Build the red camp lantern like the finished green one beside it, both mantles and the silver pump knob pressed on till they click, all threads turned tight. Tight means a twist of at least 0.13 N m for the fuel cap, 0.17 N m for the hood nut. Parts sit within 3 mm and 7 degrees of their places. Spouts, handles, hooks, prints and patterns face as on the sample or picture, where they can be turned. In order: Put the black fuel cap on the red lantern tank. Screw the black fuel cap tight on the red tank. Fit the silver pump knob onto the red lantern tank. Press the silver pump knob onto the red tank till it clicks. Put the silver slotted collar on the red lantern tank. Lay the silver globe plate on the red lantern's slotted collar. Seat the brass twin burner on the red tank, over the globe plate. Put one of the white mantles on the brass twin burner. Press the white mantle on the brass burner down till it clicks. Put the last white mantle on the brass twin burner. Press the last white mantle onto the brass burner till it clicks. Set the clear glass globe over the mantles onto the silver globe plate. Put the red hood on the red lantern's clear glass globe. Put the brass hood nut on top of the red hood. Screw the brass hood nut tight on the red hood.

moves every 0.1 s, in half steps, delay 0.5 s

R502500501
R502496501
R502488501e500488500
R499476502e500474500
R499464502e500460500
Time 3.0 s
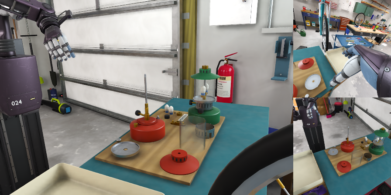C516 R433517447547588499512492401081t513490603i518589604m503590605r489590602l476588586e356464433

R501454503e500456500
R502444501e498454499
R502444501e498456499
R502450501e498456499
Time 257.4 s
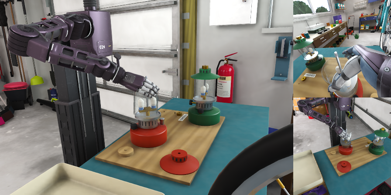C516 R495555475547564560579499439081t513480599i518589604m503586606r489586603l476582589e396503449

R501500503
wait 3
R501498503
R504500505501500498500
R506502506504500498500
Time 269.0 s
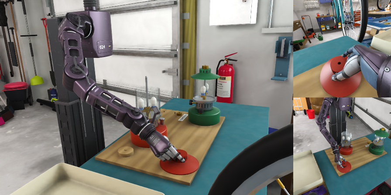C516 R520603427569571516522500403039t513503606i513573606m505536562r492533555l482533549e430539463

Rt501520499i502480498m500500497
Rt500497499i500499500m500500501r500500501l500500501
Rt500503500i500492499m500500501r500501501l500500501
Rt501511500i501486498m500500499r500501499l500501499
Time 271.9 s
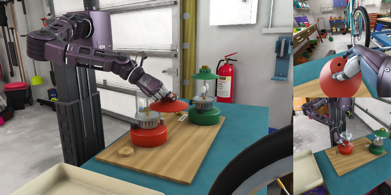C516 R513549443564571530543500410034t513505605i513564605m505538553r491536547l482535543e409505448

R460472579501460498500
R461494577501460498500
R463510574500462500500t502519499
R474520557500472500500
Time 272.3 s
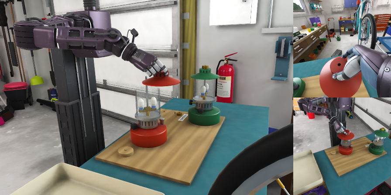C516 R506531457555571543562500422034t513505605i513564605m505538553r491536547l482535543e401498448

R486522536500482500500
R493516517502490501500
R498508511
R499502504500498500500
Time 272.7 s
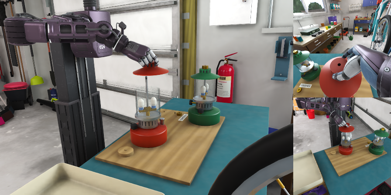C516 R498530470544571555579500438034t513505605i513564605m505538553r491536547l482535543e395496449

hold
R501498503
hold
hold
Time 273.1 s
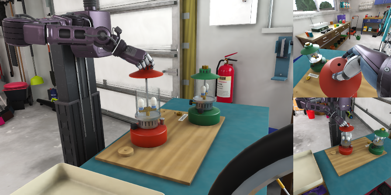C516 R496533475538571559584500446034t513505605i513564605m505538553r491536547l482535543e394496449

hold
hold
R502500504
hold
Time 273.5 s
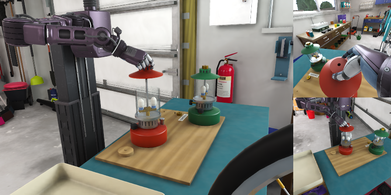C516 R496533475538571559584500446034t513505605i513564605m505538553r491536547l482535543e394496449

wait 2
R499500502
R500504500500502500500
R500508500
R500510500
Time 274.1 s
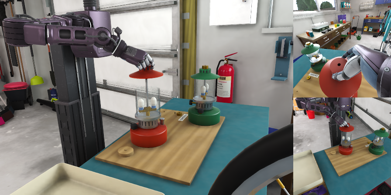C516 R496533475538571559584500446034t513505605i513564605m505538553r491536547l482535543e394496449

R502510501
R501510503
R501510503
R501510503
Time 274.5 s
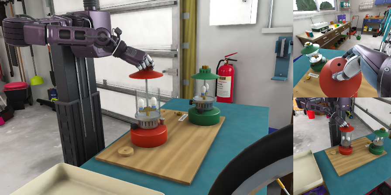C516 R496534475539571559584500445034t513505605i513564605m505538553r491536547l482535543e394496449

R501510503
R501512503
R501512503
R501510503
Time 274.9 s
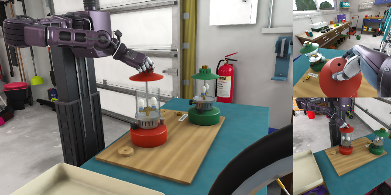C516 R496536475539571559584500445034t513505605i513564605m505538553r491536547l482535543e394497449

R501510503
R501510503
R501510503
R501510503t503519499i501482496
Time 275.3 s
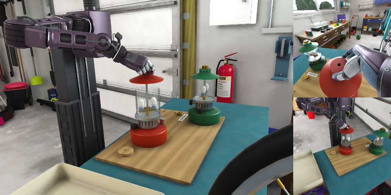C516 R496539475539571559584500445034t513505605i513564605m505538553r491536547l482535543e395498449

R501510503
R501510503
R501510503
R499510504t500519498
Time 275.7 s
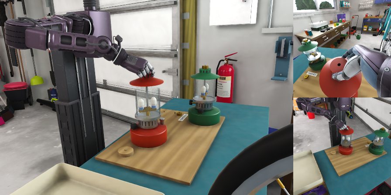C516 R496541475539571559584500445034t513505605i513564605m505538553r491536547l482535543e395498449

R499510504
R499512504
R499512502
R499510502
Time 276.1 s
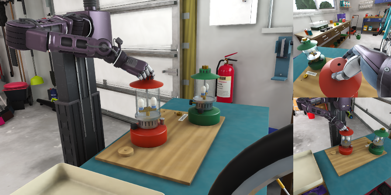C516 R496544475539571559584500445034t515505605i511564605m505538553r491536547l482535543e395499449

R501508503
R499508504t499519499i503482496
hold
R501502503
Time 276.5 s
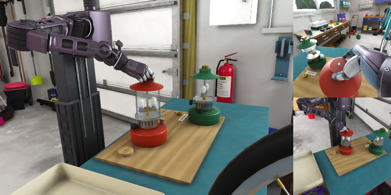C516 R496546475539571559584500445034t514505605i511564605m505538553r491536547l482535543e396500449

hold
hold
R501502503t500510500i501491499
Rt500501500i500500501
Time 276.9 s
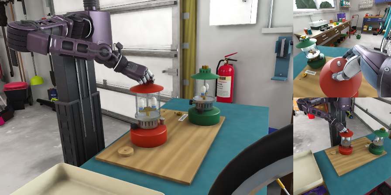C516 R496547475539571559584500445034t513505605i512564605m505538553r491536547l482535543e396500449

Rt500498500i500502500
Rt500496500i500504500
Rt500493500i500512500m500499502r500500501l500500501
Rt499494500i500512500m500499505r500497503l501498504
Rt499500500i500507500r500498505l500499503
R501498503t499504500m500500505r500499503l501498504
Rm500500505r500500502l500499503
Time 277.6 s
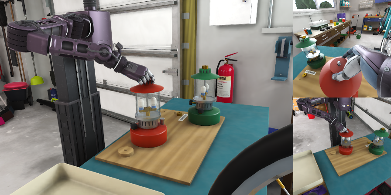C516 R496548475539571559584500445037t513503605i512566605m505538553r491536547l482535543e396500449

Rt500502500r500500502
hold
Rr500500502l501500501
Rm500499501r500500502
